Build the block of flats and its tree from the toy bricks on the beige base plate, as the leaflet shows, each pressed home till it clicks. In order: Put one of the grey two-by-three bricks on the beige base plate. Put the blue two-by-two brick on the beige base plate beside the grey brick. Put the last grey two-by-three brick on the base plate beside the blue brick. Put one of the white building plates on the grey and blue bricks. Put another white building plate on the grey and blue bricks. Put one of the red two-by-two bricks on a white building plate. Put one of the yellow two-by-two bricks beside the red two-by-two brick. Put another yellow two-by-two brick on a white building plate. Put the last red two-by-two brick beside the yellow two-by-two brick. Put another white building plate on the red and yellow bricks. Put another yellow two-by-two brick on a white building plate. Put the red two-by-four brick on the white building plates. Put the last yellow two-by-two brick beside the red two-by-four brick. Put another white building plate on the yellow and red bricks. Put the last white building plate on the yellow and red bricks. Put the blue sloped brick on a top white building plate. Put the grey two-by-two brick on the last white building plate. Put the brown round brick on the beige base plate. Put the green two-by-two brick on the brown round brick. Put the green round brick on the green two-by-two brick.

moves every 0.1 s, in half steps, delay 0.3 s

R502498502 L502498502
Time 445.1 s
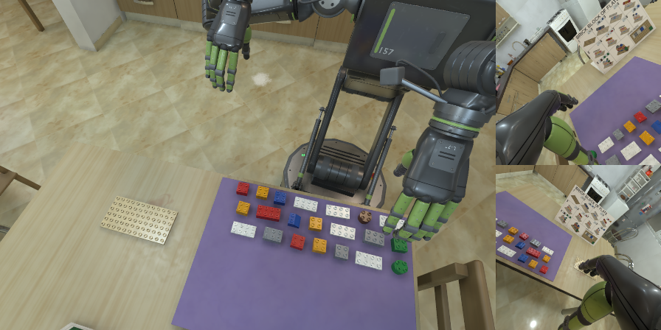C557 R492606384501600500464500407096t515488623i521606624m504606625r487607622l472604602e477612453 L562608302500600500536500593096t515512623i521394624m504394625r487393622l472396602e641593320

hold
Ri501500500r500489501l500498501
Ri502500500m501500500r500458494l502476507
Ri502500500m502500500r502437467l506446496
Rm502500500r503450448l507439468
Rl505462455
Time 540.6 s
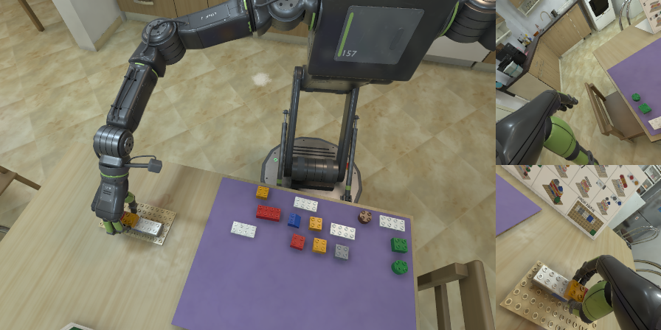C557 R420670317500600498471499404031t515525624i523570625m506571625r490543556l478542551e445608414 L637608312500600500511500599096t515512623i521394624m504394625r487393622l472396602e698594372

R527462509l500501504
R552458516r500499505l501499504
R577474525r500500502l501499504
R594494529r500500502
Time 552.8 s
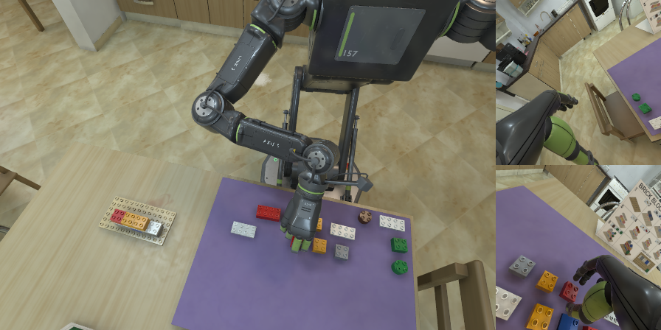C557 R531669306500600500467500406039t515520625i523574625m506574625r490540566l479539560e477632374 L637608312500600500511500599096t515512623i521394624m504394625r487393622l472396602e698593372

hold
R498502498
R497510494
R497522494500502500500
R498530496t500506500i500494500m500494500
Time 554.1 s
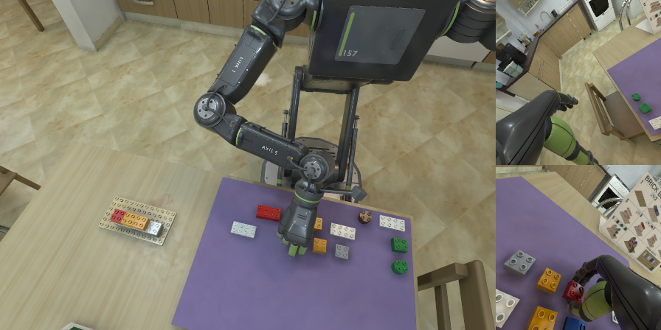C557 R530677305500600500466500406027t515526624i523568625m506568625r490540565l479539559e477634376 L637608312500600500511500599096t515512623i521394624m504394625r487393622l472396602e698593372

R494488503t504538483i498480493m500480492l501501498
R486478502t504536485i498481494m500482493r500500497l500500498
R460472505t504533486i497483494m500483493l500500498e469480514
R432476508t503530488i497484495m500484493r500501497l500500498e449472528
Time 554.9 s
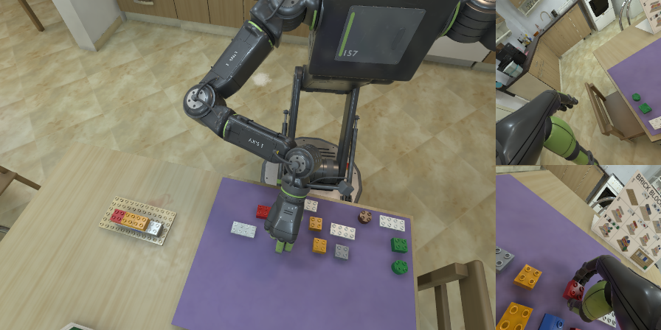C557 R519672306500600500467500406026t515527624i523567625m507567625r490540558l478540553e471630379 L637608312500600500511500599096t515512623i521394624m504394625r487393622l472396602e698593372

R398490510r500502499
R396490510
R396490510500498500500t502525492
R396490510t503526491i499486496
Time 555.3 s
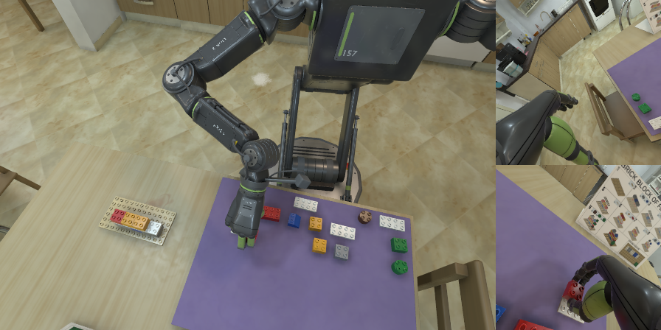C557 R497669308500600499469499405026t515526624i523567625m506567625r490542556l478542551e458623391 L637608312500600500511500599096t515512623i521394624m504394625r487393622l472396602e698593372

R398490510500498500500
R398490510
R398490510498498500500t503527491m499486495
R399490512
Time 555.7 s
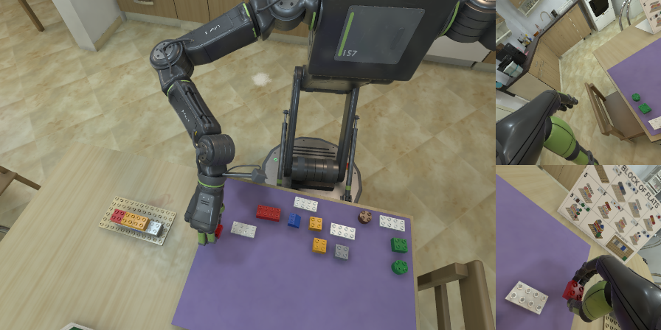C557 R474667310500600498470498405026t515526624i524567625m506567625r490543556l478542551e450616403 L637607312500600500511500599096t515512623i521394624m504394625r487393622l472396602e698593372

R401488512500498500500
R406490509500498500500
R430496506
R452500506
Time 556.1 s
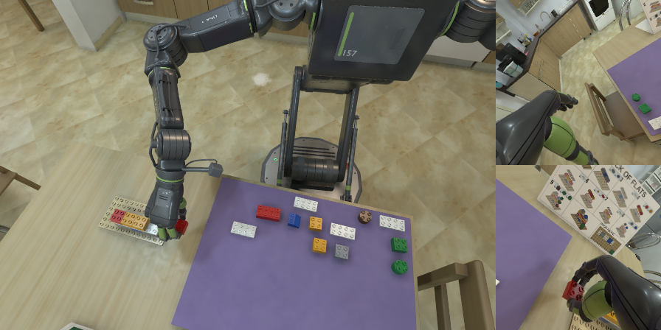C557 R448665312500600498472498404026t516526624i524567625m506567625r490543556l478542551e446609412 L637607312500600500511500599096t515512623i521394624m504394625r487393622l472396602e698593372

R476504505
R492504503
hold
hold
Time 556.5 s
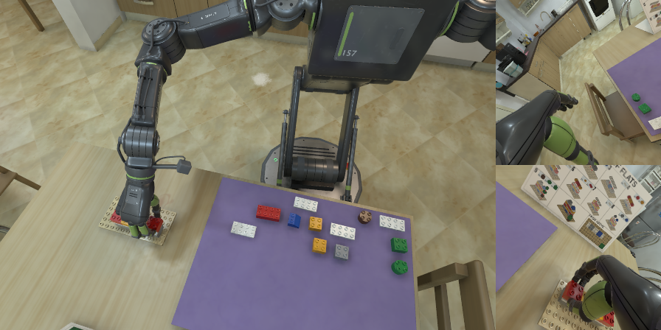C557 R437665313501600497472497404026t516526624i524567625m506567625r490543556l478542551e445608413 L637607312500600500511500599096t515512623i521394624m504394625r487393622l472396602e698593372

hold
hold
R502498502500498500500t502526491
R504498502
Re500494496
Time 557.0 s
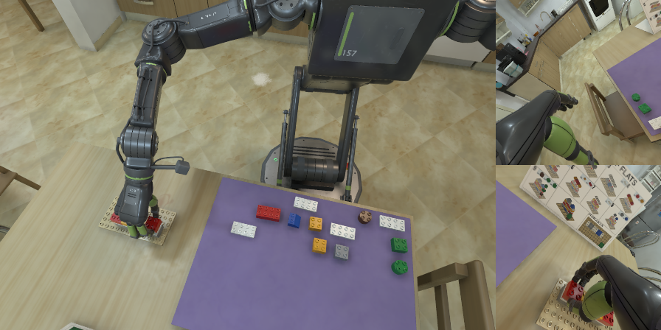C557 R436666313500600497472497404026t516526624i524567625m506567625r490543556l478542551e445608414 L637607312500600500511500599096t515512623i521394624m504394625r487393622l472396602e698593372

hold
hold
R502498502
hold
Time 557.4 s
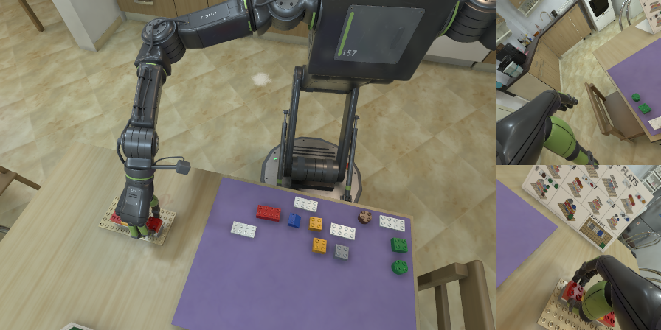C557 R437666313500600497473497404026t516526624i524567625m506567625r490543556l478542551e445608413 L637607312500600500511500599096t515512623i521394624m504394625r487393622l472396602e698593372

R496502500497500494500
R490506499495500493500
R490506501495500495500
R496504502
hold
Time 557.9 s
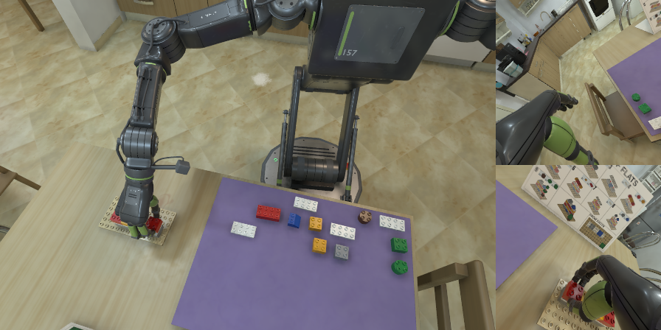C557 R437666313502600496473497404026t516526624i524567625m506567625r490543556l478542551e445608413 L637607312500600500511500599096t515512623i521394624m504394625r487393622l472396602e698593373

R500500502
R502500502
hold
hold
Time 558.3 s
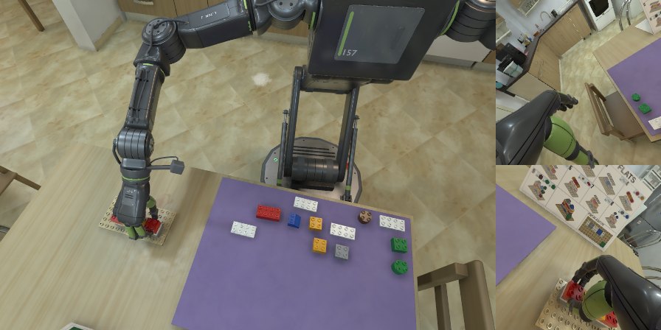C557 R435668313505600494472496404026t516526624i524567625m506567625r490543556l478542551e445608414 L637607312500600500511500599096t515512623i521394624m504394625r487393622l472396602e698593373

R502498498
R500498500
R496500504
R498500504
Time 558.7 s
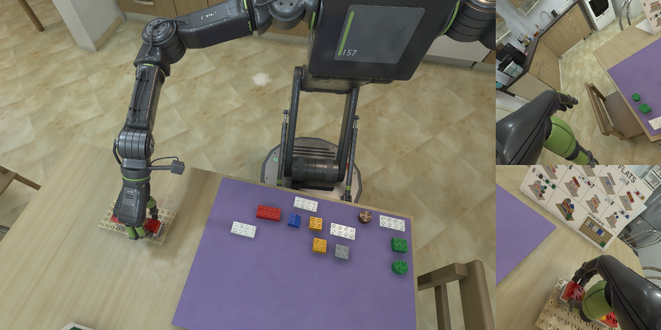C557 R435668313504600494472496404026t516526624i524567625m506567625r490543556l478542551e445608414 L637607312500600500511500599096t515512623i521394624m504394625r487393622l472396602e698593372

R502502504
R502508502
R502516502
R502520504502498500500
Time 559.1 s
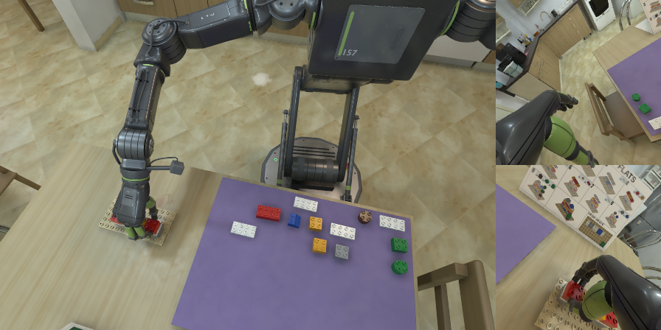C557 R435668313504600494472496404026t516526624i524567625m506567625r490543556l478542551e445608414 L637608312500600500511500599096t515512623i521394624m504394625r487393622l472396602e698593372

R502524504
R502522504504500500500
Rt502528490i497486495m500487494
Rt502530489i497484495m500485494
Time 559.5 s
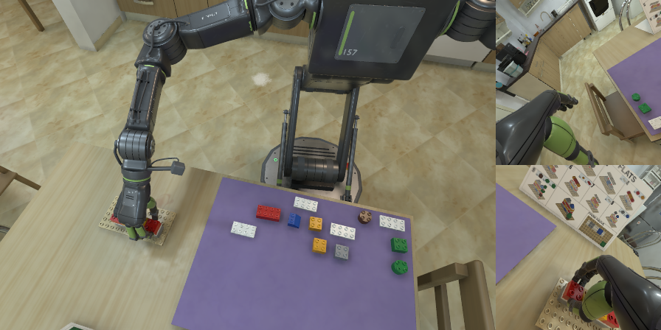C557 R435669313504600494473495404026t516526624i524567625m506567625r490543556l478542551e446609413 L637607313500600499511501599096t515512623i521394624m504394625r487393622l472396602e698593372

Rt503531488
R500520504t502525492i499487497m500488496
R500512504t501509498i500496499m500496499
R500506504t500499500i500501500m500501500
R502502504500500500500t500497500i500503500m500503500
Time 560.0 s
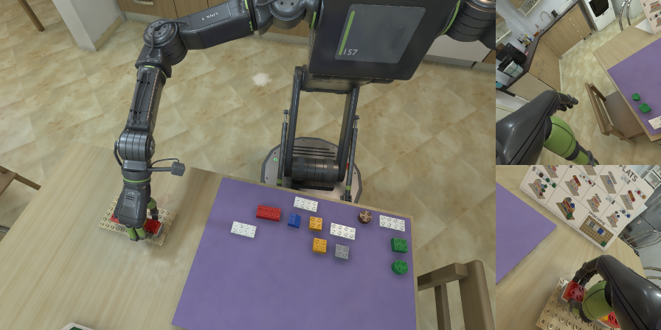C557 R435669313504600494473496404026t515526624i523567625m506567625r490543556l478542551e446609413 L637607313500600499511501599096t515512623i521394624m504394625r487393622l472396602e698593372

R502498504t500495500i500505500m500504500
R500494502t500494500i500506500m500505500r500498504l501498502
R500488502t500496500i500504500r500499504l500499503
R502478502t500499500i500501500r500498507l501498505
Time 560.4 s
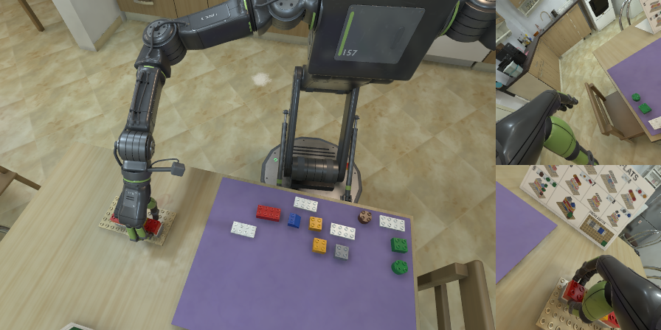C557 R435670313504600495473496404031t515524624i524570625m506570625r490543556l478542551e446609413 L637608312500600500511500599096t515512623i521394624m504394625r487393622l472396602e698593373

R502470500l500499503
R500468500r500500503l501498503
R500470502r500500502l501499503
R500478502r500500502
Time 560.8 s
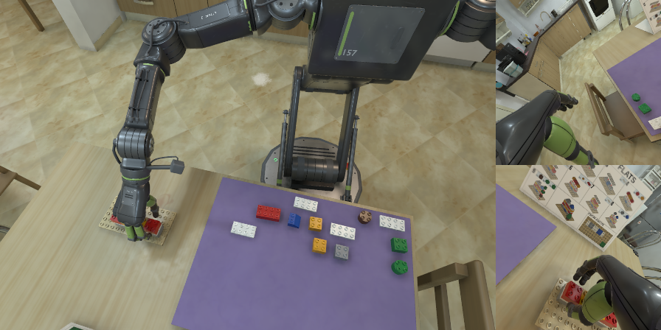C557 R435667313504600494473496404040t515519624i524574625m506574625r490541562l478540555e445608414 L637607312500600500511500599096t515512623i521394624m504394625r487393622l472396602e698593372

hold
Rr500500501l500500501
R502498502
hold
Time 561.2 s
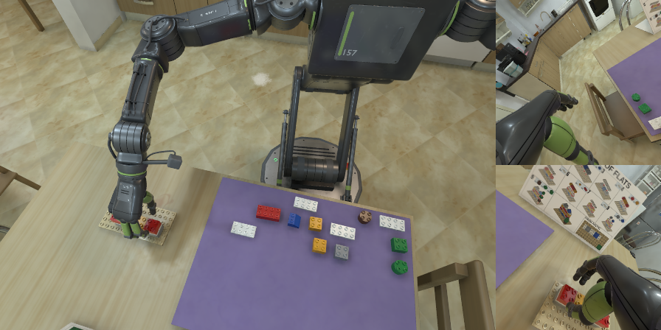C557 R435662313504600495473496404039t515520624i524574625m506574625r490540565l479539558e445607414 L637607312500600500511500599096t515512623i521394624m504394625r487393622l472396602e698593372

Rt500497501i500505501m500496498
Rt499487502i497515502m499483488
Rt500476501i496525501m499471468
Rt500474498i494525497m500477459
Rt501481497i494515496m501489465
Rm501497485
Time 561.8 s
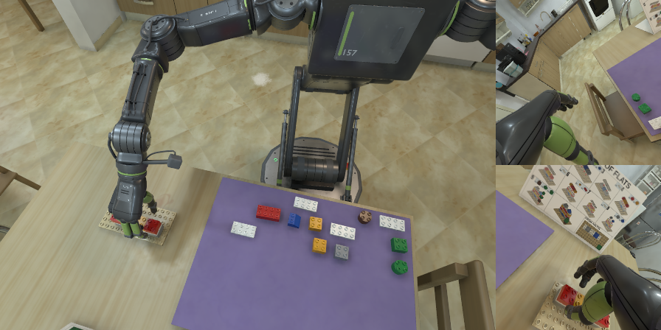C557 R435662313504600495473496404047t515511626i522585627m505561617r490540566l479539559e445606414 L637607312500600500511500599096t515512623i521394624m504394625r487393622l472396602e698593372

Rt500496499i498505498m501499494
Rm500500497
R502496502t500505501i500495500
R506486501t500512501i500488500
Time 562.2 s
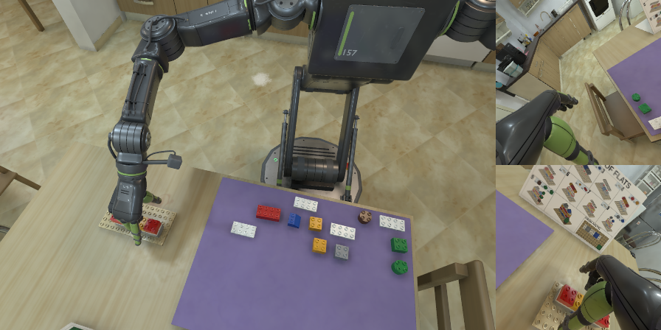C557 R435662313504600495473496404069t515488623i516601625m506543577r490540566l479539559e445607414 L637607312500600500511500599096t515512623i521394624m504394625r487393622l472396602e698593372

R514478502t500514501
R543484503t500512498
R573498506t500510492i500492487
R593512507502500502500t500513483i500489482
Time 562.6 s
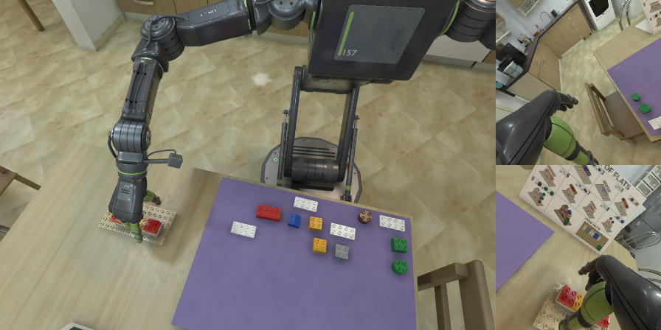C557 R436661313504600495473496404056t515496624i515591627m506543575r490540566l479539559e445606414 L637607312500600500511500599096t515512623i521394624m504394625r487393622l472396602e698593372

R601518506502500504500i501490485
R605518504t500511490i501491493
R603518506502498502500t500503499i500499500e509520473
R603520506504498502500t501511497i501491497m500500497r500500498l500501499e512524466
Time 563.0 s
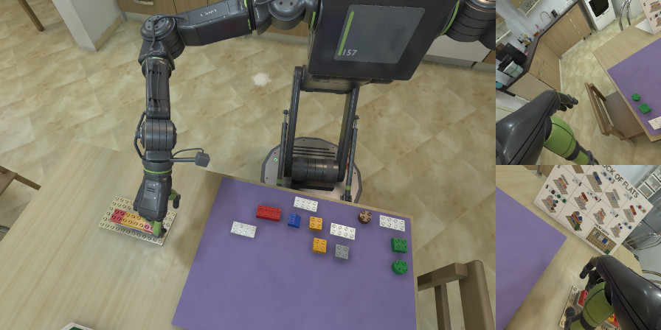C557 R452662314504600496473497404033t516513613i516579611m506543574r490540566l479539559e445606415 L637607312500600500511500599096t515512623i521394624m504394625r487393622l472396602e698593372

R603518506502498502500t501503499i501496500m501500500r500500501l500500501
R599520506502498502500t501502499m500500501r500500501l500500501
R595520507502500504500t501499500
R573518506502500502500t500501500
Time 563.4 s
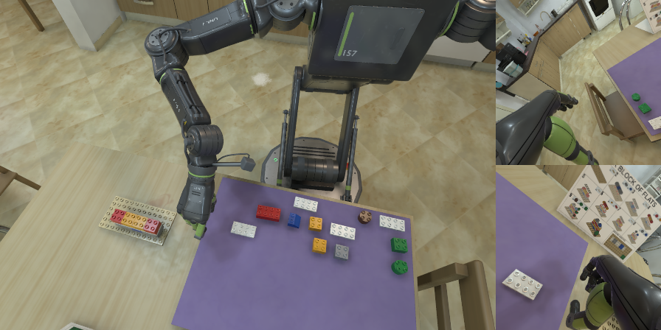C557 R475666314502600498474498404019t516523607i517571607m506543573r490540565l479539559e447611409 L637608312500600500511500599096t515512623i521394624m504394625r487393622l472396602e698593372

R549516502t500505498i501492497m500500498r500500498l500501499
R525512503t500501500i499500500m500500499r499500500l500501500
R508508503
R502504502t500498501i499504501m500500501r500500501l500500501
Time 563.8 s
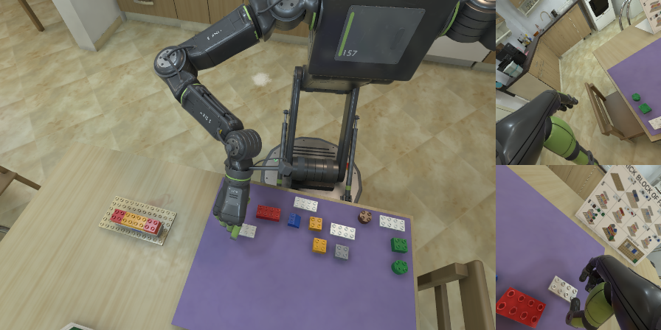C557 R494672315500600500474500403016t517525606i518568607m506543574r490540566l479539559e453621400 L637608312500600500511500599096t515512623i521394624m504394625r487393622l472396602e698593372

hold
hold
hold
hold
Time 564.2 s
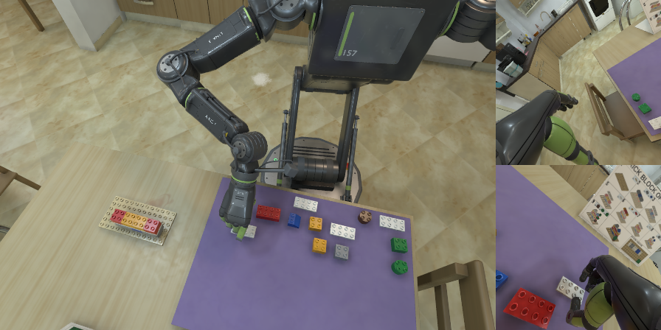C557 R495673315500600500474500403018t517524606i517570608m506543574r490540566l478539560e453622400 L637607312500600500511500599096t515512623i521394624m504394625r487393622l472396602e698593372

hold
R496498502
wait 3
R496502498498498502500
R492510497496496502500
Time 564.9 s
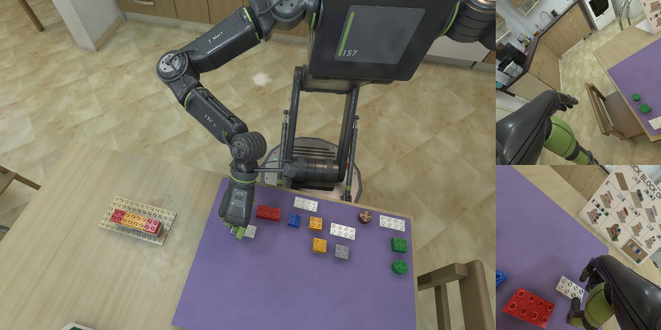C557 R495673315500600500474500403018t517524606i517570608m506543574r490540566l478539560e453621400 L637608312500600500511500599096t515512623i521394624m504394625r487393622l472396602e698593372

R490522497496496500500
R489530495498496500500
R494526499
R500518500t501506500i501494500
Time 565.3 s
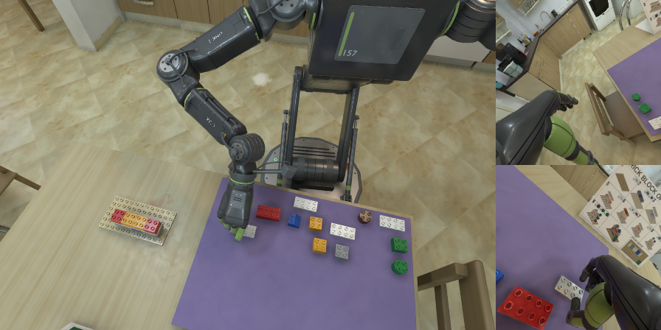C557 R494675314499600498476498403018t517524606i517570608m506543574r490540566l478539560e453622400 L637608312500600500511500599096t515512623i521394624m504394625r487393622l472396602e698593372

R500510500498500500500t500507500i500498500
R500504502t500504499i501497499m500500499r500500499l501500499
Rt499500500i500499500m500500501r500499500l501500500
R498502502t500500499i501495499m500500499r500500499l500500499
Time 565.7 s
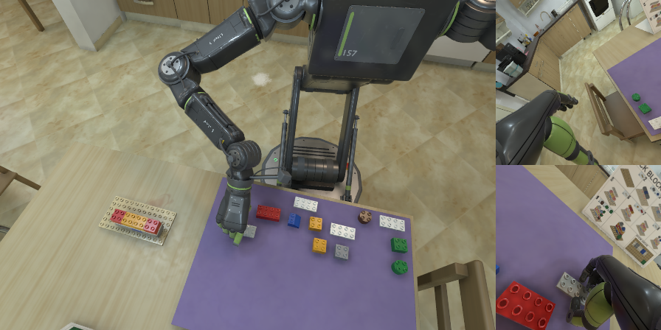C557 R492681314499600498477498403014t518527606i517567608m506543574r490540566l478539560e453623401 L637608312500600500511500599096t515512623i521394624m504394625r487393622l472396602e698593372

Rm500500498r500500498l500500498
Rt500502499m500500497r500500497
R500502504m500500497r500500497l500500497
Rr500501498
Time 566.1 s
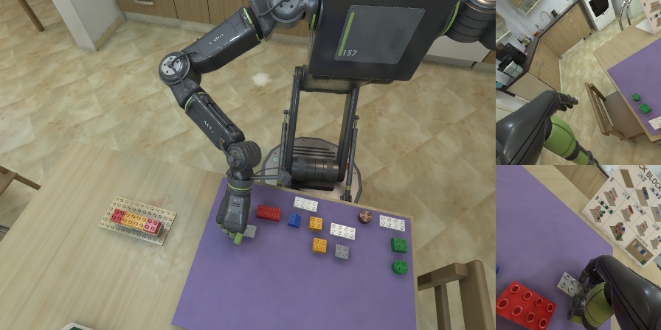C557 R492681313499600497477497403012t517528606i518566607m506543574r490540565l479539559e454624401 L637608312500600500511500599096t515512623i521394624m504394625r487393622l472396602e698593372

Rm500500498
R500500504r500501499
R500496504
R494488503
R464472504t500503499i500496499
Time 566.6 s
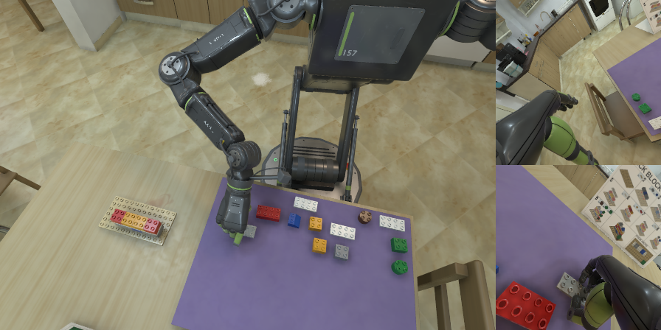C557 R492681313499600497477497403012t517528606i518566607m506543570r490541562l478540556e454624401 L637608312500600500511500599096t515512623i521394624m504394625r487393622l472396602e698593372

R432460506t500504499i500495498e471452530
R410462509i501494498m500500499r500500499l501501499
R400470508500502498500t500505498i501493498m500501498r500500498
R398474508500502496500t500506497l500501498
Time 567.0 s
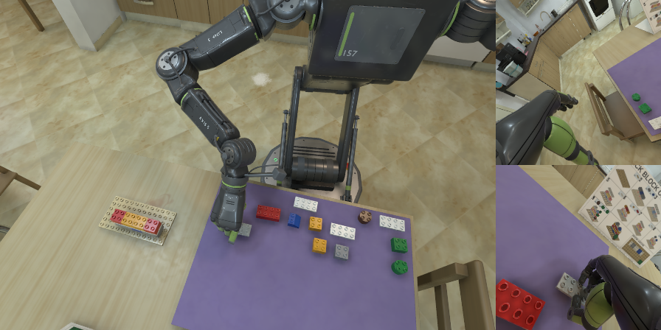C557 R487677314499600497477497403011t517528606i518565607m506543569r490541561l478539556e452622403 L637608312500600500511500599096t515512623i521394624m504394625r487393622l472396602e698593372

R398474508t501507497i502492497m500500498r500501498
R400474508500500498500
R400474508t501509497i502490496m500500498r499501498l500500499
R400474508500502498500
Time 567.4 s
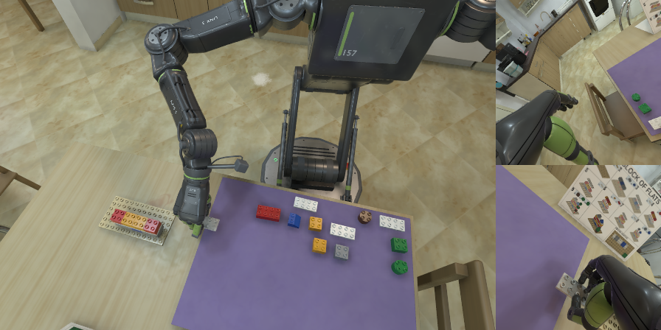C557 R466671316501600497477497403011t517529606i517564608m506544567r490541560l479541554e446611412 L637607312500600500511500599096t515512623i521394624m504394625r487393622l472396602e698593372

R400474508t500511495i501489495m500501498l500501498
R400474508498500498500
R398474508498500498500m500501498r500501498
R402476507
